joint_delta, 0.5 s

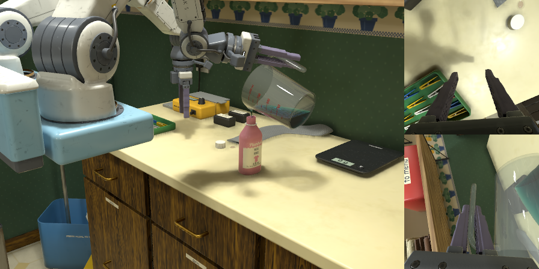R joints -21 39 120 61 -67 -93, 825 -185 1217, 81 -55 -21, -2 34 -94, 10. L joints 8 67 62 0 51 147, 839 260 994, 0 0 -100, -43 -90 0, 53. Torso joints 897. Camera -27 -849 1399, 61 72 -33, 76 -65 -1

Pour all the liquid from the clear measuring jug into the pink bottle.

R492503496508485484490 L500500501500500500500
